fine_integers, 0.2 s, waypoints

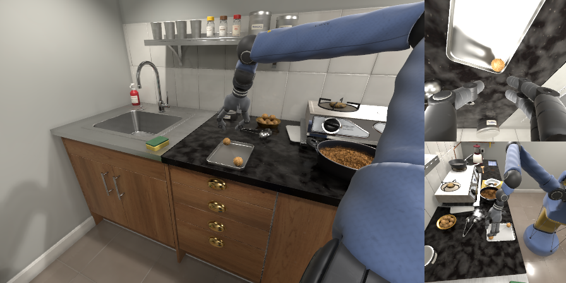R 665 -697 99, 35 -16 -92, 70 70 15, 45, tips 0 -35 177, 15 33 178, -15 33 178. Base. Head -43 26. Camera 120 -70 422, 66 -61 -44, -68 -73 0
66532,-69687,9913,10921,25197,-36,4494,0,-3468,17701,1517,3276,17814,-1517,3276,17787,0,0,0,-7512,4486

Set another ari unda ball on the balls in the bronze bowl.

66340,-67916,8188,9324,25964,490,4560,0,-3422,17695,1517,3344,17806,-1517,3284,17780,6,4,1,-7494,4512
